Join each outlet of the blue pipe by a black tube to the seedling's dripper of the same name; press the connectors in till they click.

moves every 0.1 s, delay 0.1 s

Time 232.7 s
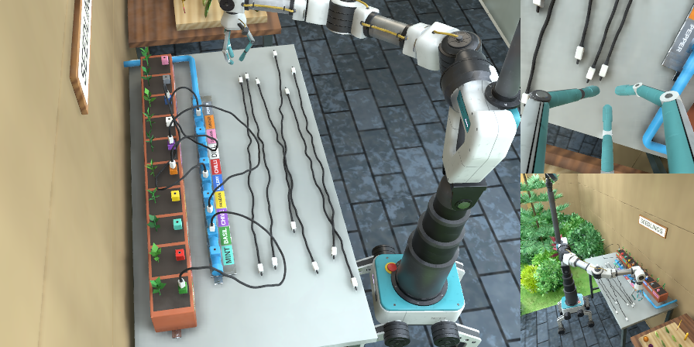C551 R479850661500600499400500500027t500480699i517510699m483510700e565775624

R502511498
hold
hold
R503499498
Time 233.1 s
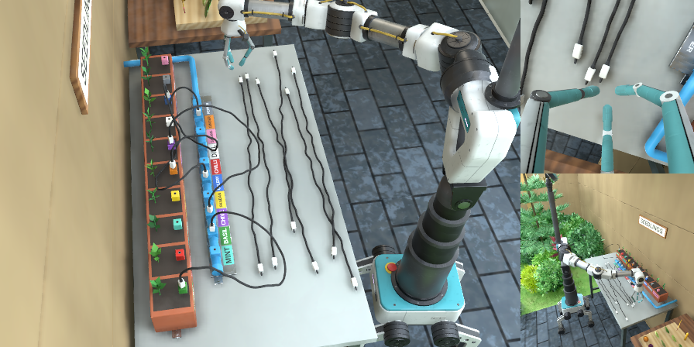C551 R479854661500600500400500499027t500480699i517510699m483510700e565778623

hold
R503500497
R506507493500496500500
R510515488500491500500
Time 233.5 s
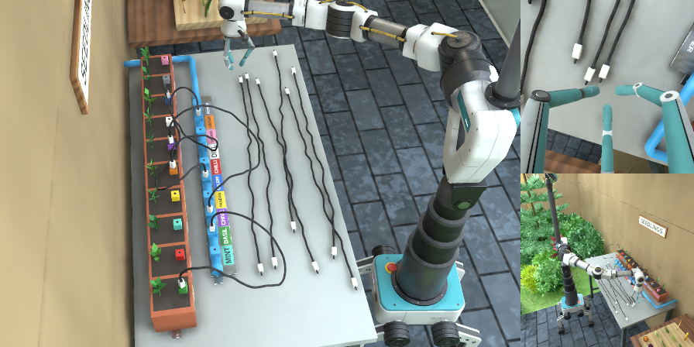C551 R479855661500600500400500499027t500480699i517510699m483510700e565778623

R512523484500488500500
R512525484500489500500
R508524489500493500500
R503520494
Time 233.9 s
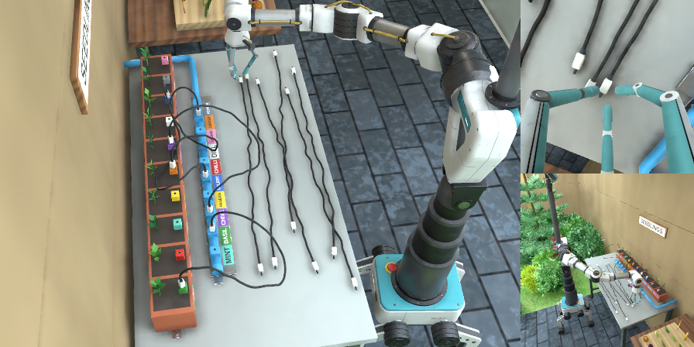C551 R482862657500600500401500487027t500480699i517510699m483510700e571783627

R496512496
R490506496
R486500496
R485499495
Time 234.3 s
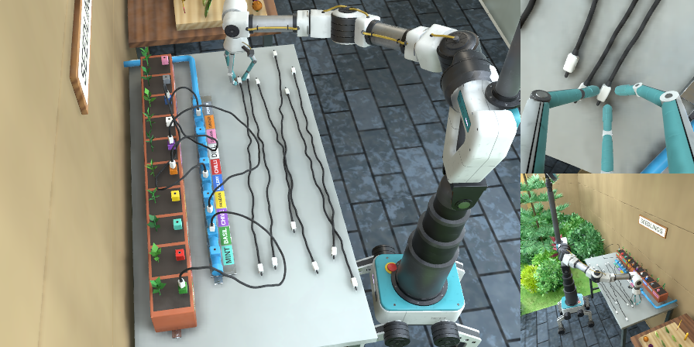C551 R481868656500600500401500484027t500480699i517510699m483510700e569785624

R490500496
R495502497
R500503498
R502503498
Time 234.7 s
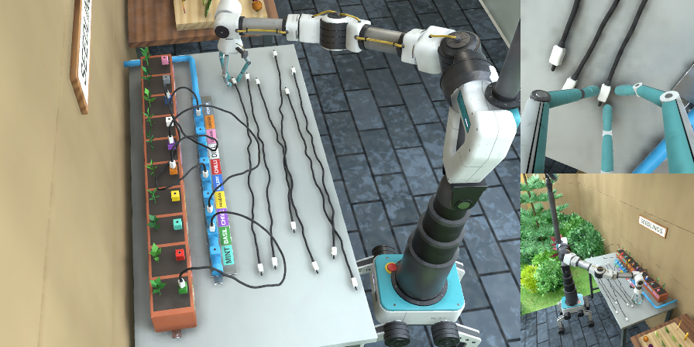C551 R476868655500600500401500484027t500480699i517510699m483510700e560783615

R504502497
hold
Rm499500500
hold
hold
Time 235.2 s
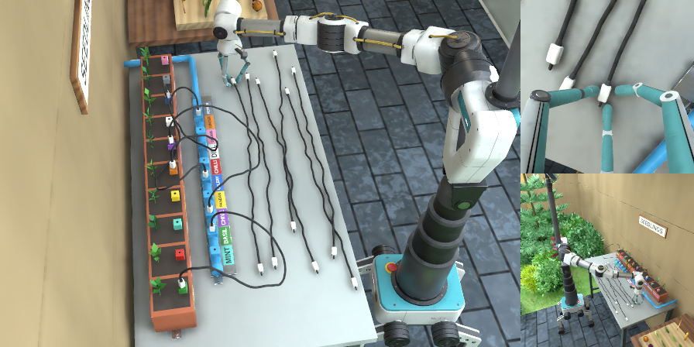C551 R476869655500600500401500484027t500480699i517510699m483510699e557783612

R504498497
R505497496500498500500m499500500
R505497495500490500500
R506497495500482500500
R506499495500484500500
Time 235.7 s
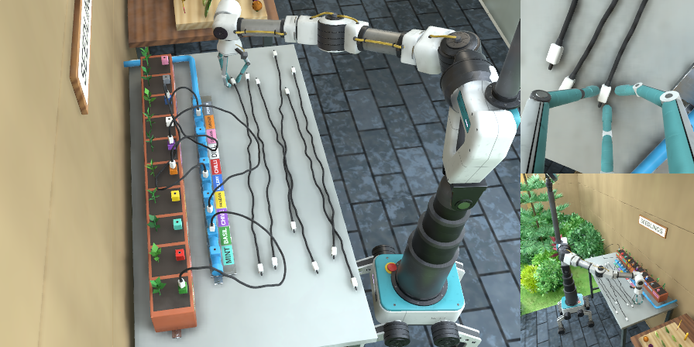C551 R476869655500600500402500481027t500480699i517510699m483510699e558783613

R505500496
hold
hold
hold
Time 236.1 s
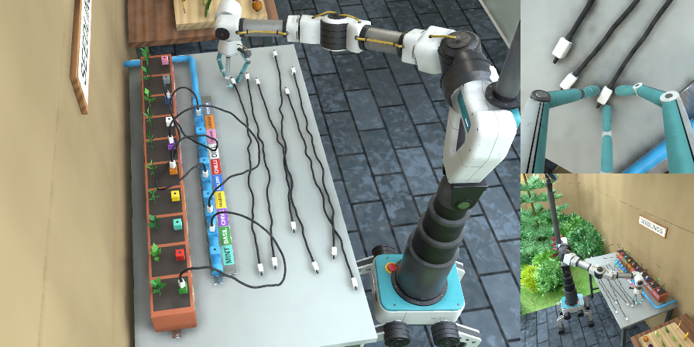C551 R476869655500600500406500467027t500480699i517510699m482510699e560784615

R504499497t500505500i497498500m504498500
hold
Rt500505500i497498500m504498500
Rt500501500i496498500m504498500
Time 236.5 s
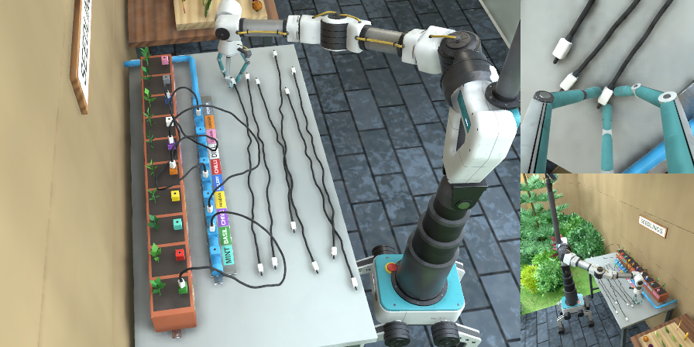C551 R476869654500600500406501467021t500484700i515509699m485508699e560784615

Rt500506498i493496498m507496498
Rt500519492i478487490m523487490
Rt500532486i466479481m536478480
Rt500535483i469476480m533475479
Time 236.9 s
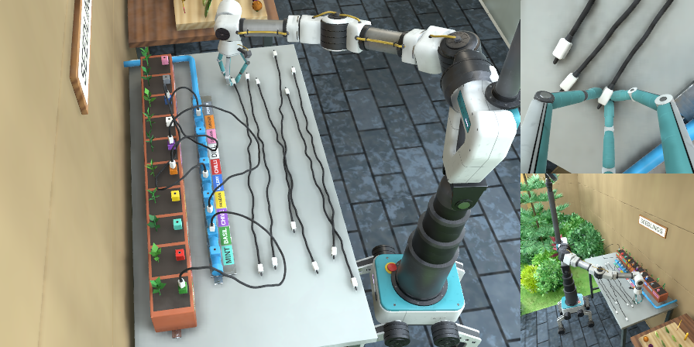C551 R476870654501600500406501467011t500486699i506508697m493508698e560784615

R503497498500500501500t500536484i468476480m528474482
Rt500534485i469476480
Rm528473481
R504498497m529472480
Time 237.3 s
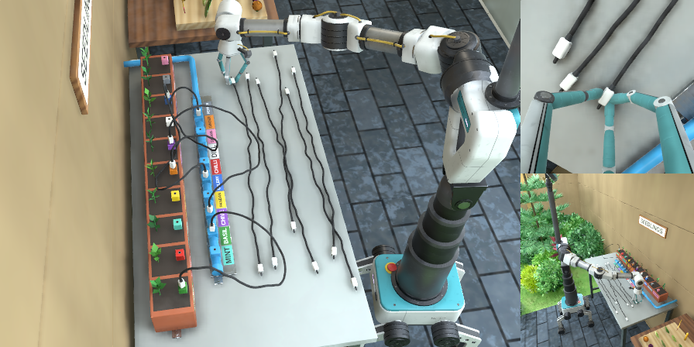C551 R476870655500600500406500467007t500487698i501508696m495507697e561784616

R504500496503499501500
R505500495508498502500
R505500495514497504500i477477484m535475479e530519525
R505500494517494505500e531519523
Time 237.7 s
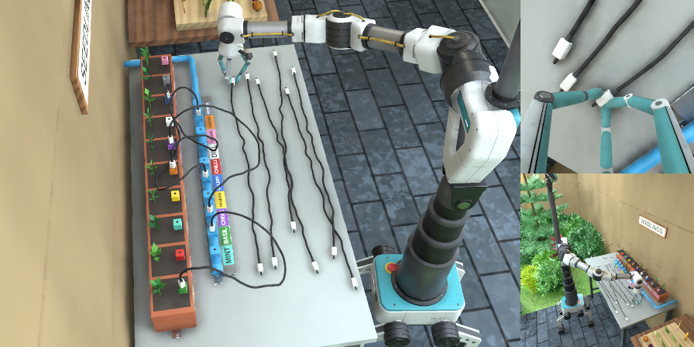C551 R477870654499600506406501466010t500487698i494507693m489504698e564786620

R503500493520491506500
R503501493521486504500m537477478
R503503493522482502500
R503504493523479499500
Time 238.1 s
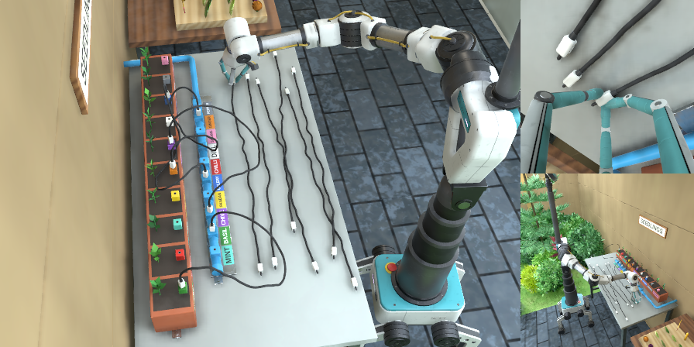C551 R477870654490595529411505455010t500487698i493507693m488504698e575792628

R503505494524476497500
R503506494525473493500m539478477
R503506495527470489500
R503506495528468484500i482478485m541479477
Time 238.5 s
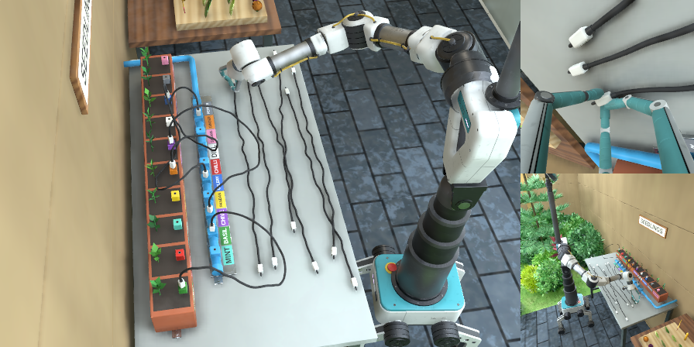C551 R477870653482584551428524435012t500488698i492506693m487503698e580794630

R502505495528469482500
R501502497520478486500t500534485i482478485m543480477
R501498498
R502488501
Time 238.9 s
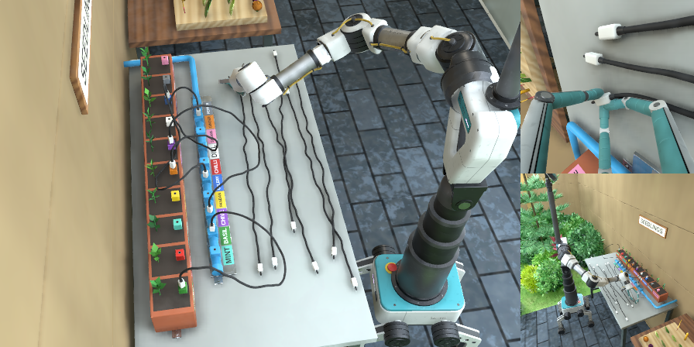C551 R477870653476570567458555428013t500487698i490506692m486502698e579796629

R502478501
R501468500
R501468499e499486506
R501477499
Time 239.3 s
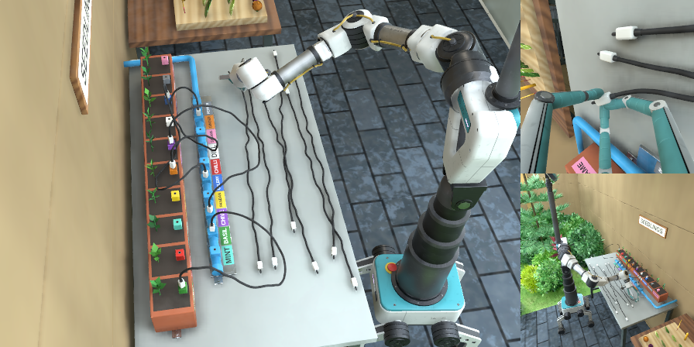C551 R477864653476570568460556428012t500487698i491506692m487503698e580794631

R501488499501500500500
R501496499
hold
hold
hold
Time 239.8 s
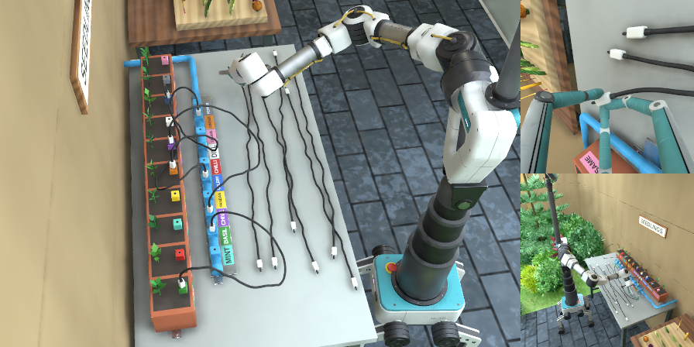C551 R477859653476569568460557428012t500487698i491506692m487503698e580791632

hold
R501498500
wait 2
R501498500
hold
R500497500499501501500
R499494499496502502500
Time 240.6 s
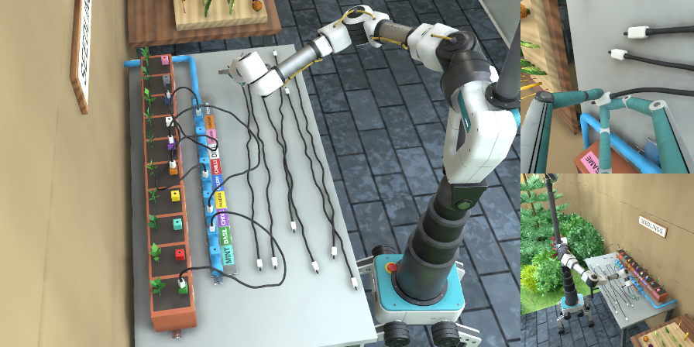C551 R477859654476569568460557428012t500487698i491506692m487503698e580791632

R497488500493505505500
R494482500489508507500
R492475501485511510500
R490470501481514512500
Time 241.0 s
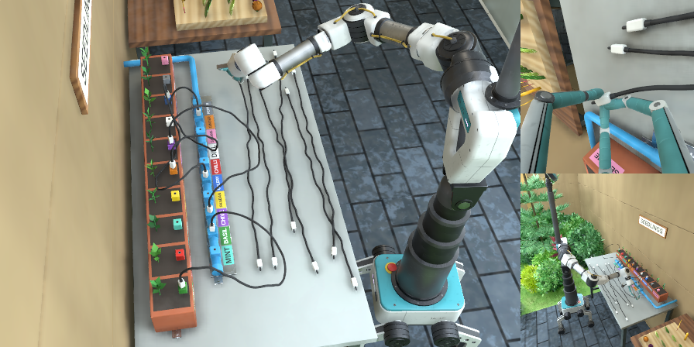C551 R475855654476574563452547426012t500487698i491506692m487503698e580789633

R489467502479515514500
R488466502478516514500
R489467502478516514500
R489467502478516514500
